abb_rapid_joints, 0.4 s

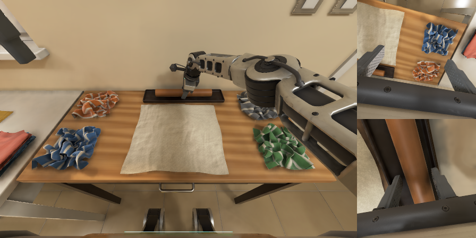R joints 85 -3 -117 28 -65 53 -62, 660 -29 836, 30 21 -93, 96 -5 29, 53. L joints -2 129 36 113 -41 99 -139, 296 274 1182, 0 0 -100, 0 100 0, 110. Torso joints 385. Base. Head 0 50. Camera 117 0 1253, 65 0 -76, 0 -100 0
T_ROB_R: MoveAbsJ [85.3,-3.1,-117.4,27.5,-64.6,52.6,-61.6], vmax, fine, tool0;
T_ROB_R: g_MoveTo 53.1;
T_ROB_L: MoveAbsJ [-2.0,128.6,35.9,113.1,-41.4,98.7,-139.4], vmax, fine, tool0;
T_ROB_L: g_MoveTo 110.0;
Set_torso [384.5];
Set_base [0.0,0.0,0.0];
Set_head [0.0,49.7];

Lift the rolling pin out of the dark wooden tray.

T_ROB_R: MoveAbsJ [84.9,-3.6,-117.3,26.5,-64.6,52.6,-62.1], vmax, fine, tool0;
T_ROB_R: g_MoveTo 13.1;
Set_head [0.1,49.6];
